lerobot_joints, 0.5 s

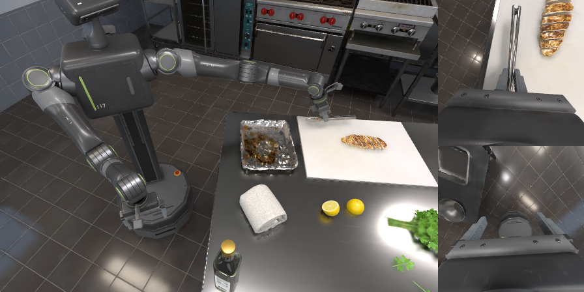R joints 54 -17 65 -5 -116 22, 600 8 31, 0 0 -100, 0 -100 0, 110. L joints 24 74 36 51 -66 27, 403 882 69, 16 44 -88, 94 -33 0, 14. Torso joints 727. Camera 1060 115 834, -64 23 -73, 35 94 -1
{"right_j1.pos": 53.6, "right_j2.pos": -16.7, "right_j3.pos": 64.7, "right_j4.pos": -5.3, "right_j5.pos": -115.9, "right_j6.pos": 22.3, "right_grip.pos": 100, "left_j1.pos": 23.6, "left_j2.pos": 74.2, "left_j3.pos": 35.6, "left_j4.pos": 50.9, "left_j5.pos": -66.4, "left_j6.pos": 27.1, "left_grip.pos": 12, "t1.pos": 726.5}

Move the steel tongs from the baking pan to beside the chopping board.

{"right_j1.pos": 53.6, "right_j2.pos": -16.6, "right_j3.pos": 64.7, "right_j4.pos": -5.3, "right_j5.pos": -115.9, "right_j6.pos": 22.2, "right_grip.pos": 100, "left_j1.pos": 22.9, "left_j2.pos": 74.2, "left_j3.pos": 36.8, "left_j4.pos": 51.1, "left_j5.pos": -66.7, "left_j6.pos": 28.0, "left_grip.pos": 6, "t1.pos": 726.5}
